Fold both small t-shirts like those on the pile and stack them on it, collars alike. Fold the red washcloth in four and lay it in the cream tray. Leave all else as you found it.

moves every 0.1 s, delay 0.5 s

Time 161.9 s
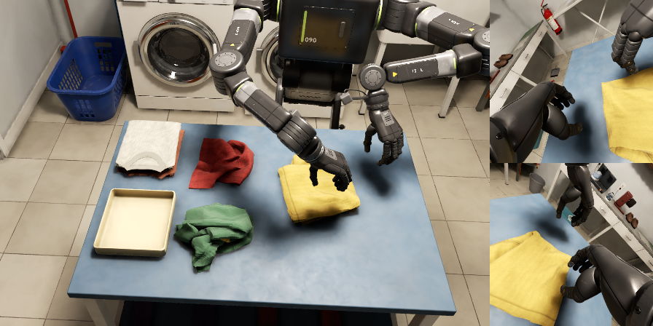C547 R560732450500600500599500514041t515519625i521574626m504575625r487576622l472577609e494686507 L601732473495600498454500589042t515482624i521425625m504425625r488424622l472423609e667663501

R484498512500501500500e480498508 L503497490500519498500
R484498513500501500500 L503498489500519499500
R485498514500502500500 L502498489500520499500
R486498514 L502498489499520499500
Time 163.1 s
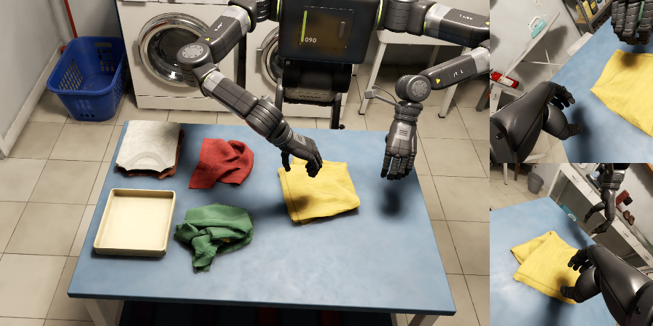C547 R543731462500600499600500508041t515519625i521574626m504575625r487576622l472577609e472687517 L605731459500600500534500594042t515482624i521425625m504425625r488424622l472423609e684664514

R495500512 L490500489499519500500
R495501513500502500500 L484501490500520500500
R496502514 L478501490500520500500
R496503513500502500500 L474502489499520500500
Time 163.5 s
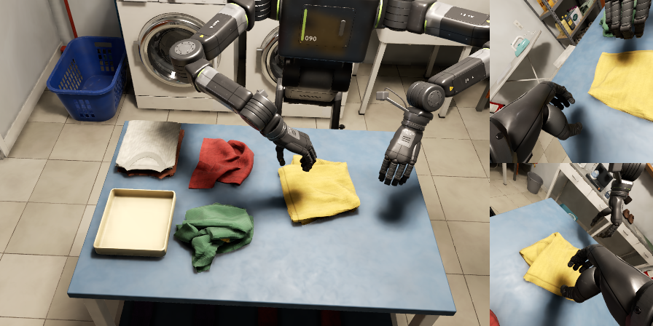C547 R540731467500600500600500506041t515519625i521574626m504575625r487576622l472577609e467687521 L605731455500600500558500581042t515482624i521425625m504425625r488424622l472423609e685663514

R496504513 L470503489499520500500
R496504513500502500500 L466504490499520500500e472509478
R497504514 L463504490500520500500e466510476
R498505513500502500500 L461505490500520500500
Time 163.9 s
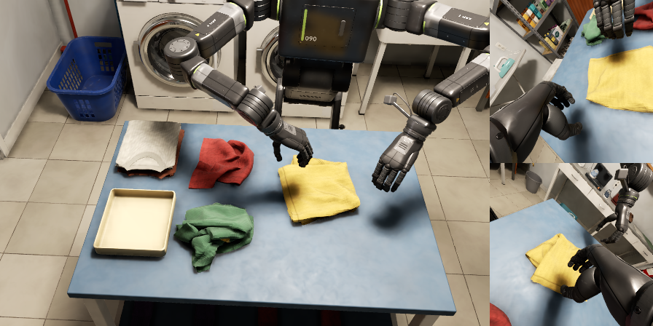C547 R538732472500600500600500504041t515519625i521574626m504575625r487576622l472577609e463687524 L598732450500600501577500564042t515482624i521425625m504425625r488424622l472423609e680664510

R499503512 L464503491499518500500
R499504510500502500500 L469504493499515500500
R500503508 L476502495499511500500
R501502506 L482502496500508500500
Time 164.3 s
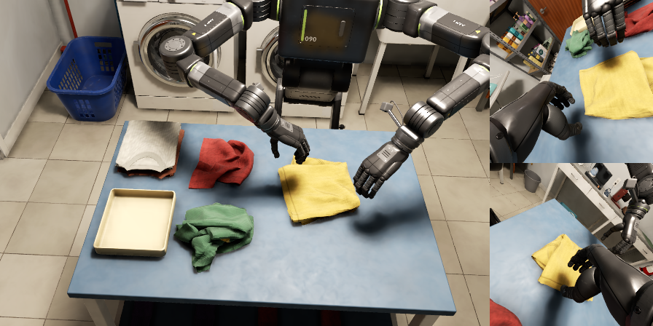C547 R537734476500600500600500502041t515519625i521574626m504575625r487576622l472577609e459689528 L587734446500600500590500544042t515482624i521425625m504425625r488424622l472423609e669668501

R501501504 L490501498500505500500
hold
hold
R500499501
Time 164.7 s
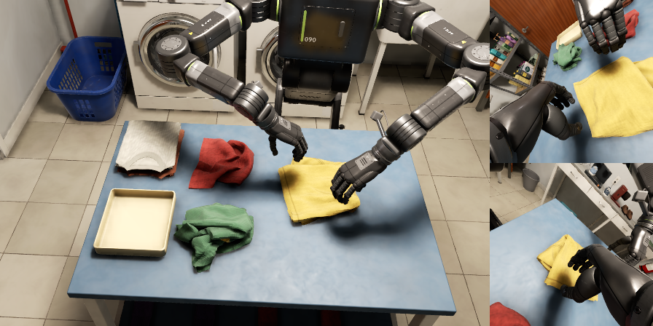C547 R537736480500600500600500500041t515519625i521574626m504575625r487576622l472577609e457689530 L574735443500600500597500524042t515482624i521425625m504425625r488424622l472423609e657673495

hold
hold
hold
R501499501 L501499501
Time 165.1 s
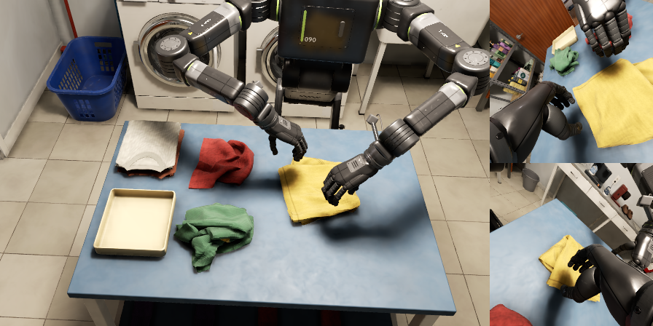C547 R537736480500600500600500500041t515519625i521574626m504575625r487576622l472577609e457690531 L571736442500600500598500520042t515482624i521425625m504425625r488424622l472423609e654675494

L502499501
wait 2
L500499501
hold
Rt500505500i500496500m500496500r500496500l500497500 L499499501t500495500i500503500m500503500r500504500l500504500
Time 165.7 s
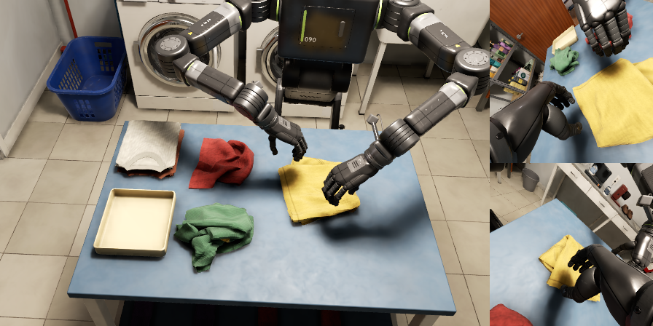C547 R537736481500600500600500500041t515519625i521574626m504575625r487576622l472577609e457690531 L572736442500600500598500520042t515482624i521425625m504425625r488424622l472423609e654675494

R501499501t500507499i500495499m500498500r500495500l500496500 L495500501i500504500m500504500r500505500
R502499501t500501500i500498500r500499500l501500500 L491501501500499500500i500504500m500504500
R503501501500499500500t500503500i500497500m500499500r500499500l500498500 L485503500t501494499m500501500
R503503502500498500500t501513497i500493498m500496499 L481505500500498500500t501500500i500500501
R503506502500498500500t499500500i501500500m500498500l500498500e502500497 L476508500t500496499i500502500m500501500e479501494
R504509502500497500500t499496500i500503500 L473510500499498500500t500502500i500501500
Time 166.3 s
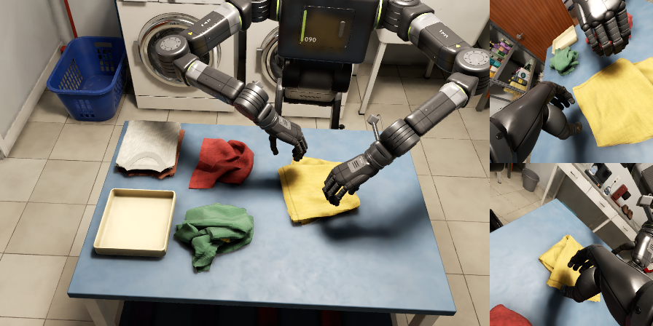C547 R537736481500600500600500500034t515522624i521571626m504572625r487572622l472575609e457690531 L571736442500600500598500520036t515478624i521427625m504427625r488427622l472426609e654675494

R505512501500497500500t499493501i500504501 L472513500
R505515502500497500500 L473515500
R505518502500498500500 L475518500
R505519501500498500500 L477518499
